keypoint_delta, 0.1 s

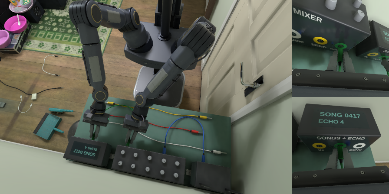R -283 798 147, -26 65 -71, -97 -18 19, 13. L -109 800 121, -37 62 -69, -92 -34 18, 13. Base. Camera 859, -3 92 40, 100 4 0

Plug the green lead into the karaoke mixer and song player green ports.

R498500487487496501512501496 L496501484513500493489491498
